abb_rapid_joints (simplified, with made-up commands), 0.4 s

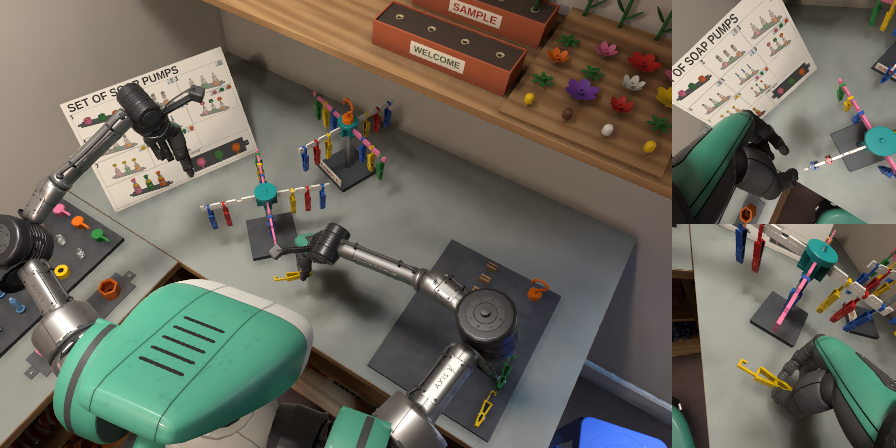R joints 117 29 -108 108 85 -50 52, 466 50 96, -23 5 -97, 80 58 -16, 1, tips 15 37 124, 16 61 125, 7 45 63, -10 42 56, -22 42 51. L joints 120 66 -82 95 88 -101 72, 525 325 283, -18 -36 -92, -72 -58 36, 10, tips 15 -29 124, 15 -65 125, 6 -43 75, -10 -41 66, -22 -39 59. Torso joints 179. Base. Camera -103 -246 1181, 54 20 -82, 35 -94 0
T_ROB_R: MoveAbsJ [117.2,28.7,-107.8,108.3,84.9,-49.9,51.8], v10, fine, tool0;
T_ROB_R: g_MoveTo 1.3;
T_ROB_R: Set_thumb [15.3,36.6,124.1];
T_ROB_R: Set_index [15.6,60.5,125.2];
T_ROB_R: Set_middle [6.9,45.3,62.8];
T_ROB_R: Set_ring [-10.0,42.4,56.4];
T_ROB_R: Set_little [-21.8,41.6,51.1];
T_ROB_L: MoveAbsJ [120.3,66.1,-81.9,95.3,87.8,-100.9,71.7], v10, fine, tool0;
T_ROB_L: g_MoveTo 10.1;
T_ROB_L: Set_thumb [14.8,-29.1,124.1];
T_ROB_L: Set_index [14.9,-64.9,125.4];
T_ROB_L: Set_middle [6.4,-43.4,74.8];
T_ROB_L: Set_ring [-9.9,-40.6,65.5];
T_ROB_L: Set_little [-21.5,-39.2,59.1];
Set_torso [179.2];
Set_base [0.0,0.0,0.0];

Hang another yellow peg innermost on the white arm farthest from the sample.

T_ROB_R: MoveAbsJ [118.2,37.9,-103.1,107.4,107.3,-61.5,52.5], v200, fine, tool0;
T_ROB_R: g_MoveTo 0.0;
T_ROB_R: Set_thumb [16.2,46.0,121.0];
T_ROB_R: Set_index [17.7,50.4,122.0];
T_ROB_R: Set_middle [6.8,45.4,62.7];
T_ROB_R: Set_ring [-10.1,42.8,55.8];
T_ROB_R: Set_little [-21.6,42.0,51.2];
T_ROB_L: MoveAbsJ [118.3,61.5,-81.0,101.5,104.7,-96.6,89.5], v400, fine, tool0;
T_ROB_L: Set_thumb [14.7,-28.6,124.1];
T_ROB_L: Set_index [14.6,-65.3,125.4];
T_ROB_L: Set_middle [6.3,-43.3,74.2];
T_ROB_L: Set_ring [-10.0,-40.6,65.1];
T_ROB_L: Set_little [-21.3,-39.2,58.6];
Set_base [0.0,-0.1,0.0];
